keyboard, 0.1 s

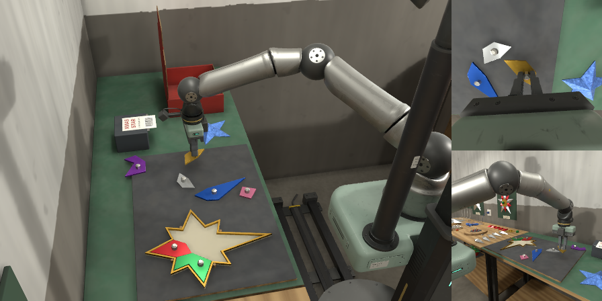R -97 888 1092, 0 100 0, -23 0 97, 14. Base. Camera 960, 0 63 78, 100 -1 0

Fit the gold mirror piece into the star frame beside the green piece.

> d5 r3 s24 e4 x14
